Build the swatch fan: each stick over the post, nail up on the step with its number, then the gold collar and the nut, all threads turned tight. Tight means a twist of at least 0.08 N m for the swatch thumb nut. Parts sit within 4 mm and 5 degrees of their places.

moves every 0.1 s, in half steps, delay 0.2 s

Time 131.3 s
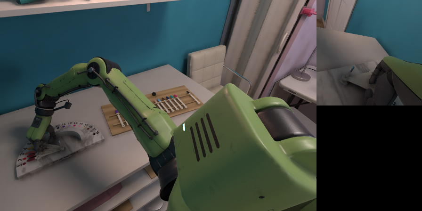C540 R394659365499600499470499405006t517532606i518561608m506543572r490540565e461578377

Rr500500501
R500496500
R502492499500498500500
R502484499497498499500
R502476499497496499500
R500470500497496499500
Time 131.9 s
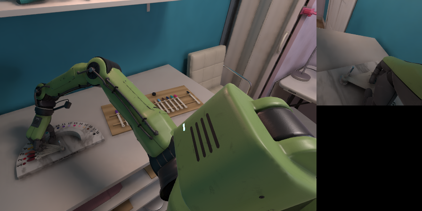C540 R394657365500600499471499404006t518532607i518562608m506543574r490540566e461577377

R500466500496496497500
R493460508496504497500
R483454524496520497500
R477458535496532497500
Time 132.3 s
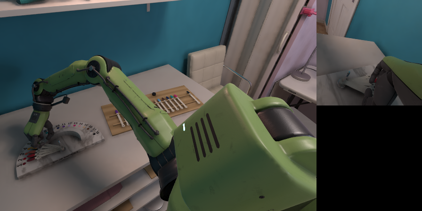C540 R394652365501600497473497404006t518532607i518562608m506543574r490540566e461576377

R478470542496536497500
R481488543498536496500
R482506542500536496500
R482516542501536497500
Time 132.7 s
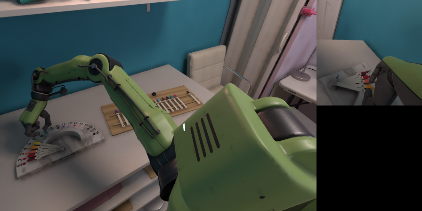C540 R390644371502600494455495411006t518532607i518562608m506543574r490540566e462575378

R483516544501536497500
R486512545501534497500
R485506543499534498500
R485502543499536498500
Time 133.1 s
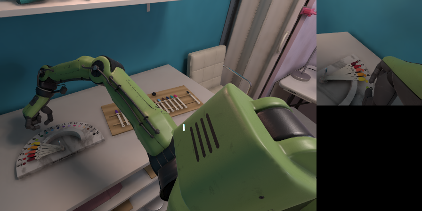C540 R386646382503600493431497428006t518532607i518562608m506543574r490540566e463579380

R485500543499536498500
R485502543499536498500
R485506543499536498500
R490508534499528498500
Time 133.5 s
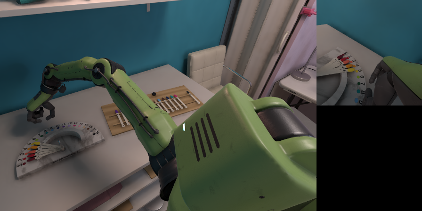C540 R383647391503600491414498448006t518532607i518562608m506543574r490540566e463581381

R494504516
hold
hold
R499500498502500499500
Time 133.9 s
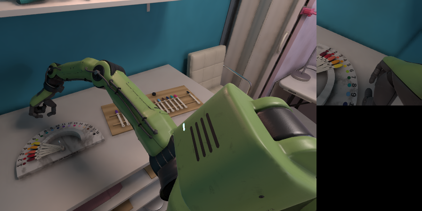C540 R381648396502599490407498463006t518532607i518562608m506543574r490540566e463582381

hold
hold
B497500500
B490500500
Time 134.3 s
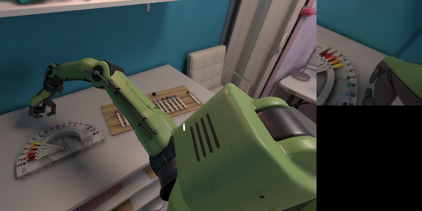C540 R381648396503599490407499463006t518532607i518562608m506543574r490540566e463582381

B481500501
B470500501
B460500501
B452500502
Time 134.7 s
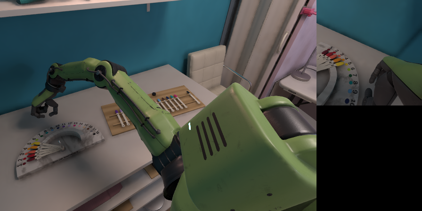C540 R386648398503599490407499463006t518532607i518562608m506543574r490540566e470582383

B445500502
B439500502
B434500502
R503498501 B432500503
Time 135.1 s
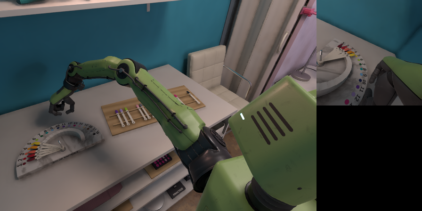C540 R406648403503599490407499462006t518532607i518562608m506543574r490540566e491582389

B431500503
B431500503
B433500502
B437500502
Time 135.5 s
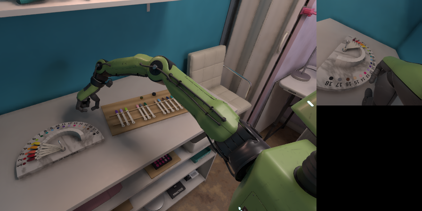C540 R433648411503599490408499462006t518532607i518562608m506543574r490540566e518582397

B442500502
B448500502
B456500501
B465500501
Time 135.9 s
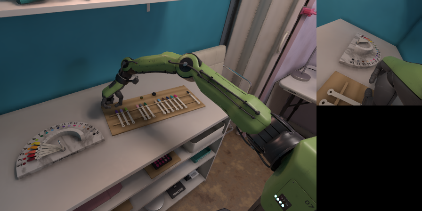C540 R458648418503599490408499461006t518532607i518562608m506543574r490540566e542582404

R497500499500500500500 B475500501
B485500501
hold
hold
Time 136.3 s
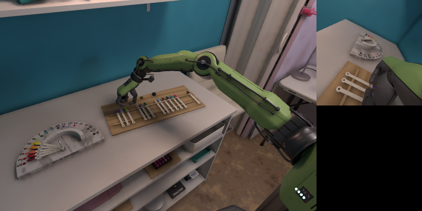C540 R470647421502599490408498461006t518532607i518562608m506543574r490540566e553582407

hold
hold
hold
R501532497501506502500
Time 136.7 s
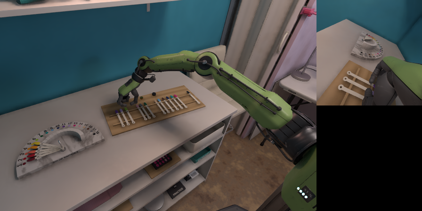C540 R470648421503599490408499461006t518532607i518562608m506543574r490540566e553582407

R498562496504512503500
R499566498507508505500
R500548500510500506500
R501532497509498505500
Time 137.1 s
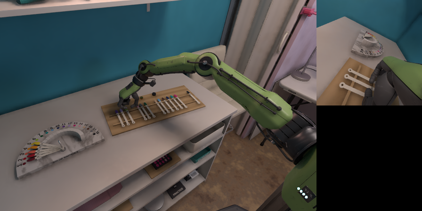C540 R470656421501600492406498465006t518532607i518562608m506543574r490540566e554584409

R501524497508500503500
R499518498
R499512498502502499500
R499506498500502500500
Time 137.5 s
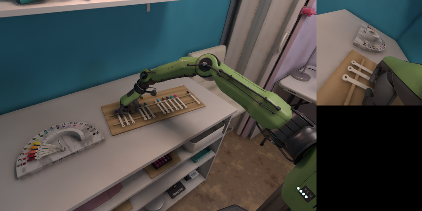C540 R470662421498600497406497465006t518532607i518562608m506543574r490540566e554585409

hold
hold
hold
Ri500500501
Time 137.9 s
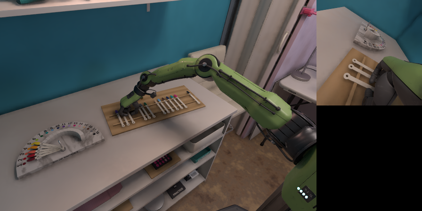C540 R470664421498600498406497466005t518532607i518562607m506543574r490540566e554585409

hold
R498504501500502500500
R498504501502502499500t499505500i500495501
Rt500505500
Ri500495500
R500504500500500500500i500495500
Rt500498499i500498499
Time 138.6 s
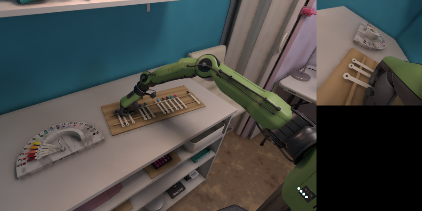C540 R470664421498600499406497467000t517536607i518558608m506543574r490540566e554585409

Rm500500498r500500498
hold
Rt500501499i500498499m500500498r500500498
Rm500500498r500500498
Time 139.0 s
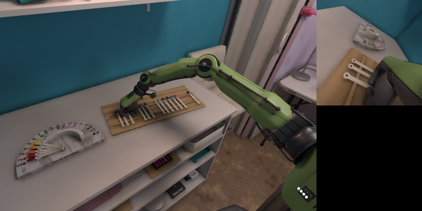C540 R470664421497600499406497467000t517534606i519556608m506543573r490540565e554585409

hold
R502500499t500501500
R502496499499498498500
R500490500499496498500
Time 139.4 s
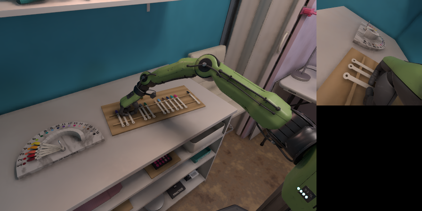C540 R470664421497600499406497467000t517535605i519556607m506543571r490540563e554585409

R500482500497496499500
R500474500497494499500i500499500
R500470500497494499500
R499474498497494499500
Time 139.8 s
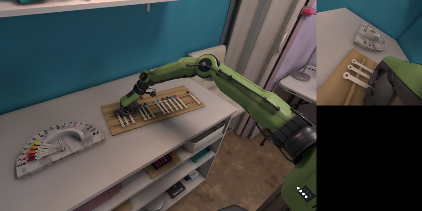C540 R470661421498600497407497464000t517535606i519555607m506543570r490540562e554585409

hold
hold
hold
R503492488504486498500
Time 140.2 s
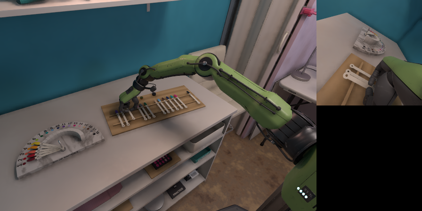C540 R470657421499600496408497461000t517535606i519555607m506543570r490540562e554584409

R508484474505470497500
R509480467507464497500
R509480467507464497500
R509482467507464497500
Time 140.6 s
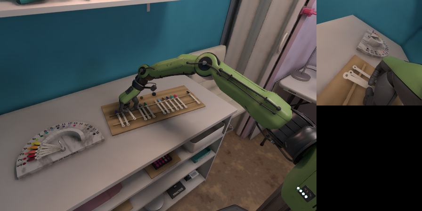C540 R471655417500600499414500449000t517535606i519555607m506543570r490540562e552582407

R509482467507464497500
R509482467507464497500t500502499
R509482469507464497500
R509482469507464497500
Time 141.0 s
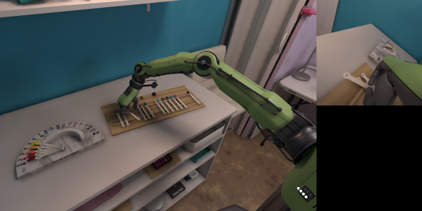C540 R473651411502600505431505428000t517535606i519555607m506543570r490540562e549579403

R509482469505464497500
R509482467505464496500
R509482467505464496500
R508482470505464496500
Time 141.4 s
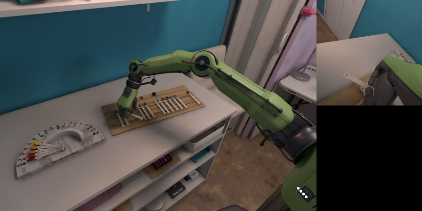C540 R475648405502599510452510413000t517535606i519555608m506543570r490540562e546577399

R507482472505466497500
R505490482504478498500
R503496492
hold
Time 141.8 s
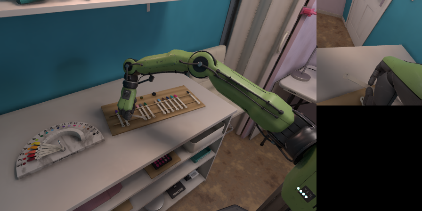C540 R476644399502599514476514404000t517535606i519555608m506543570r490540562e543575394

hold
R501500502
B506500501
B516500501
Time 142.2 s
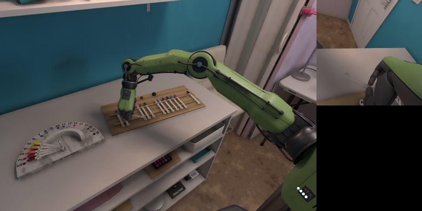C540 R476644398502599515477515404000t517535606i519555608m506543570r490540562e543575394

B527500500
B537500500
B547500500
R499500498 B555500500
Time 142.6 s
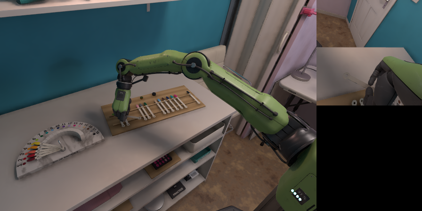C540 R467644395501599514477514404000t517535606i519555608m506543570r490540562e533575391

B561500499
B565500500
B568500500
R500500500500500500500 B569500500
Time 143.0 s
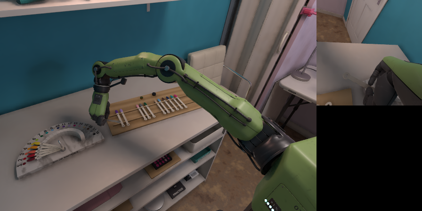C540 R442644388502599514477514404000t517535606i519555608m506543570r490540562e509575383

B567500500
B564500500
B558500500
B551500500
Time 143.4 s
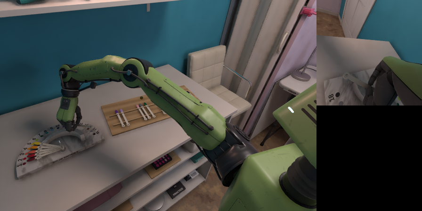C540 R415644379502599514477514404000t517535606i519555608m506543570r490540562e482575374

B542500500
B532500500
B522500500
B511500500
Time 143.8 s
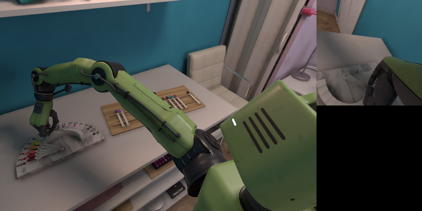C540 R397644373502599514477515404000t517535606i519555608m506543570r490540562e464575369

hold
hold
hold
R499500498
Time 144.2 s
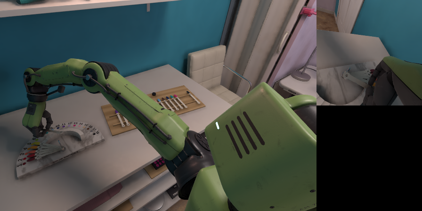C540 R395644372502599514477514404000t517535606i519555608m506543570r490540562e461575368

hold
hold
hold
R498506477
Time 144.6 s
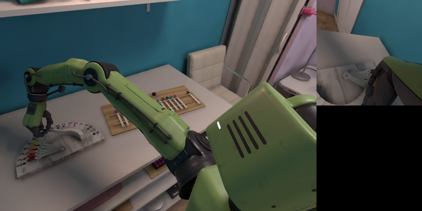C540 R395644372502599514477514404000t517535606i519555608m506543570r490540562e462575368

R495514458
R498514463
R500510482500502500500
R500508496
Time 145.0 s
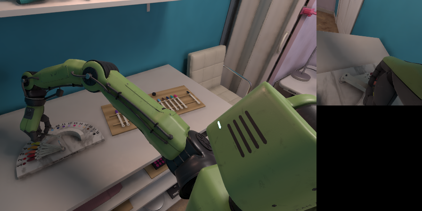C540 R394646366502599514477514404000t517535606i519555608m506543570r490540562e461574366

R500508500
R501506497
R500506496500500500500
R499506498
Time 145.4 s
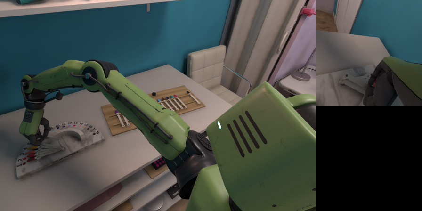C540 R394648365502599514476514404000t517535606i519555608m506543570r490540562e461574366

R500506500
R500506500500500500500
R500506500
R500504500500502500500
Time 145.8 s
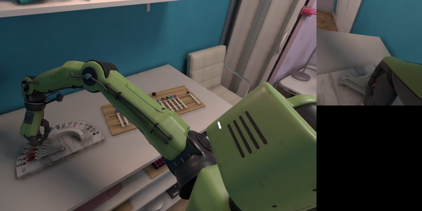C540 R394649365502599515476515404000t517535606i519555608m506543570r490540562e461574366

hold
R500500500500500500500
hold
R500502500500502500500
R500510504498512501500
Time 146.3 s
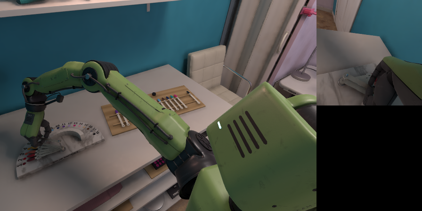C540 R394650365502599515476515404000t517535606i519555608m506543570r490540562e461574366

R502518508496522500500
R503524510494526501500
R503526510495524503500
R502526508496520502500
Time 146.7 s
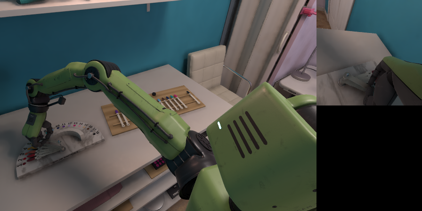C540 R394653367503599512463512408000t517535606i519555608m506543570r490540562e463575369

R501520506496516502500
R499512503
hold
R499500498500500500500
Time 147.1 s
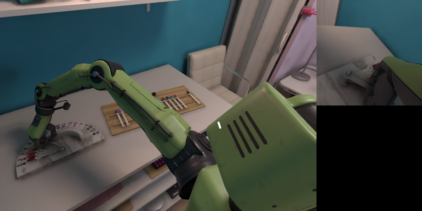C540 R395658368503600509453510412000t517535606i519555608m506543570r490540562e465577373

hold
Ri500499500
Rt500501500
Rt500499500i500501500
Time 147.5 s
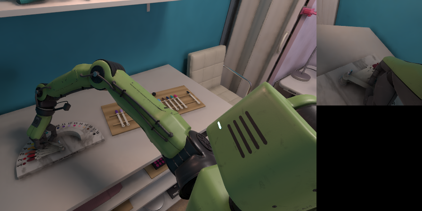C540 R395658368503600509453510412000t517535606i519555608m506543570r490540562e465577372

Rt500497500i500502500
Rt500496500i499504500
Ri499506500m500500501r500500501
Rt500499500m500500502r500500502
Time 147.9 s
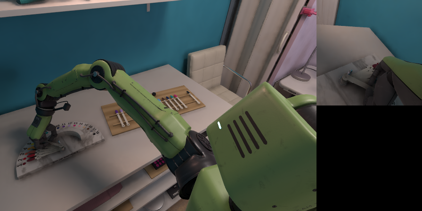C540 R395658368503600509453510412003t517532606i519557608m506543570r490540562e465577372

Rm500500502r500500503
Rt501501500m500500502
Rm500500502
R500498500r500500501
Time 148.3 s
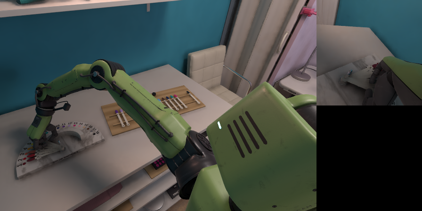C540 R395658368503600509453510412006t517532606i518562608m507543573r490540565e465577372

R500494500
R500490500
R500480500497498499500
R502472499497496499500
R500470500497496499500
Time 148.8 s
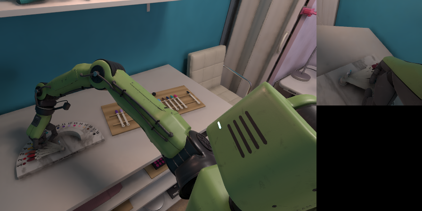C540 R395656368503600509453509412006t518532606i518562608m507543574r490540566e465576372

R499468503497498499500
R493460519494510501500
R489454537492524502500
R489468547492532502500
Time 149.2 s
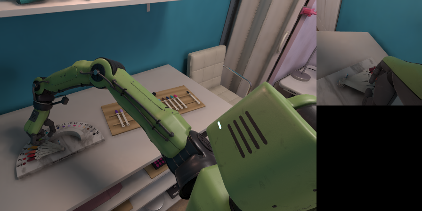C540 R394651368504600507455508411006t518532606i518562608m507543574r490540566e465575372

R490486549494534501500
R490506549496534500500
R490516549497534499500
R491516551497534499500
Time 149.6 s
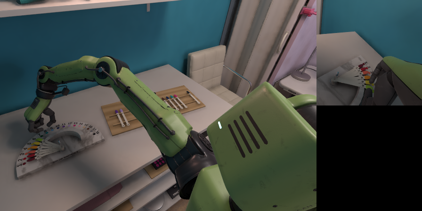C540 R392644378504600499435502424006t518532606i518562608m507543574r490540566e469577377

R491508551496534502500
R493504550496534502500
R493500550496534502500
R493504550496534502500
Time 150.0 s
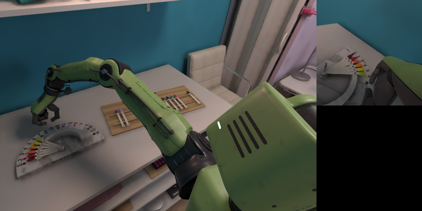C540 R390647389503600496418500443006t518532606i518562608m507543574r490540566e470580380

R496508546496532502500
R497506530498520501500
hold
hold
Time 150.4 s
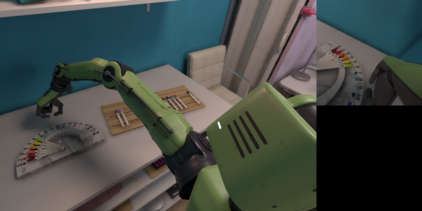C540 R389647398501600492408498461006t518532606i518562608m507543574r490540566e471583381

hold
hold
hold
B498500500
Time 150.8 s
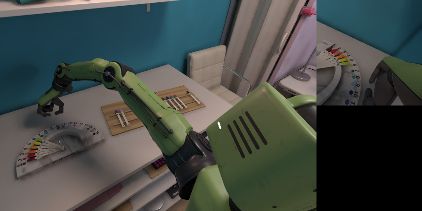C540 R388648399501600493407498464006t518532606i518562608m507543574r490540566e471583381

B492500500
R502500499 B482500500
R504498500500500500500 B472500500
B463500500
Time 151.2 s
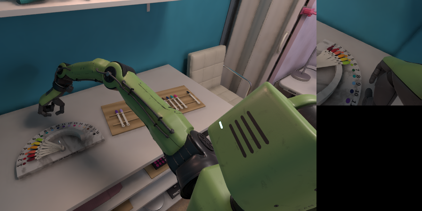C540 R391648400501600493407498464006t518532606i518562608m507543574r490540566e475583382

B455500501
B448500501
B442500501
R503498501 B437500501
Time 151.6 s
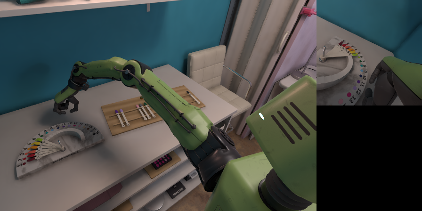C540 R409648405501600493407498464006t518532606i518562608m507543574r490540566e492583388

B433500501
B430500501
B429500501
B429500501
